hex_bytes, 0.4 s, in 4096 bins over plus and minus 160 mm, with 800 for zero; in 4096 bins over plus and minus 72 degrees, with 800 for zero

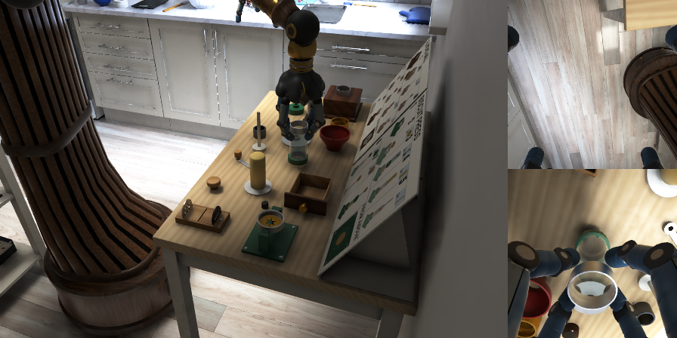R 110 583 1019, 0 100 0, -70 0 72, 47, tips 0 -33 180, 33 0 180, 0 34 180, -34 0 180. L 36 434 1639, 0 100 0, 29 0 -96, 195, tips 0 110 179, 110 0 179, 0 -110 179, -110 0 179. Base. Camera 1576, -2 57 82, 100 3 0

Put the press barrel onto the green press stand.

8A579B63E7FF805767D9880093574C6668026E58076666E59A38046DA800800800800800800000800800800800800800800800800800800800800800800
